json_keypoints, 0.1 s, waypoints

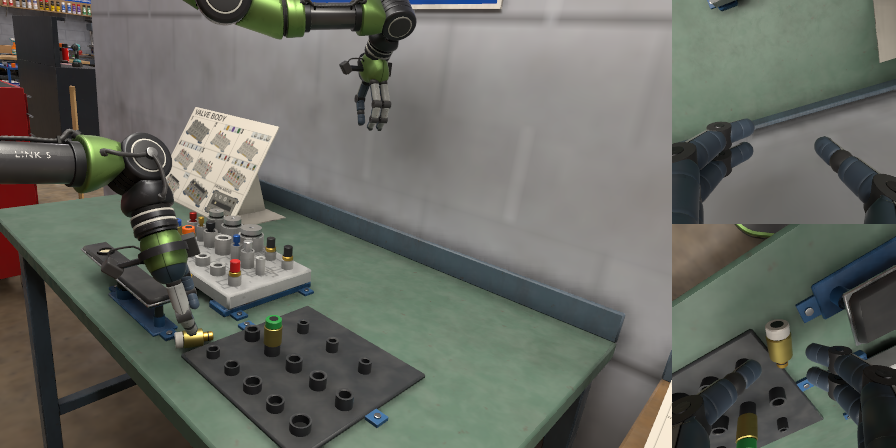R 361 -105 52, 25 19 -95, -16 97 15, 39, tips 0 -29 146, 12 27 147, -12 27 147. L 744 301 312, 0 0 -100, -17 99 0, 53, tips 0 36 146, 12 -34 147, -12 -34 147. Base. Camera 400 -798 440, 24 92 -32, 97 -23 9
{"right": {"points": [331.0, -128.4, 166.1, 365.7, -134.1, 47.7, 356.2, -76.8, 56.7], "thumb": [0.0, -28.7, 145.8], "index": [11.5, 27.3, 146.9], "middle": [-11.5, 27.1, 146.8]}, "left": {"points": [743.6, 301.6, 432.2, 737.5, 337.0, 312.1, 749.8, 265.2, 312.4], "thumb": [0.0, 35.7, 145.5], "index": [11.5, -34.0, 146.6], "middle": [-11.5, -34.5, 146.6]}, "base": [0.0, 0.0, 0.000]}

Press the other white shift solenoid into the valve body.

{"right": {"points": [329.5, -128.1, 165.9, 364.1, -133.5, 47.5, 354.6, -76.9, 56.4], "thumb": [0.0, -27.9, 145.5], "index": [11.5, 27.1, 146.8], "middle": [-11.5, 27.0, 146.8]}, "left": {"points": [743.9, 301.7, 432.1, 737.7, 337.9, 312.0, 750.2, 264.5, 312.3], "thumb": [0.0, 36.6, 145.5], "middle": [-11.5, -35.4, 146.7]}, "base": [0.2, 0.7, -0.001]}
